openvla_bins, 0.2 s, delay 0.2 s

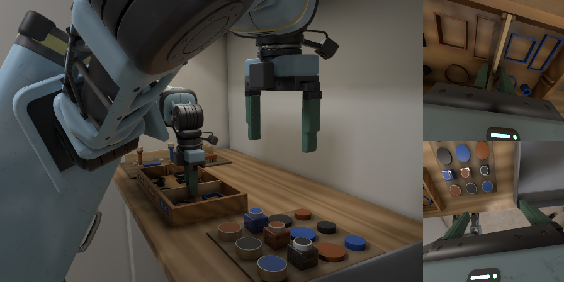R 104 -5 506, 4 98 19, 52 15 -84, 110. L -57 139 942, 4 98 19, 42 16 -89, 24. Base. Camera 358, -4 -98 -19

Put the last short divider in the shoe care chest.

128 128 128 128 128 128 255 127 109 125 128 128 128 56 128 128 128
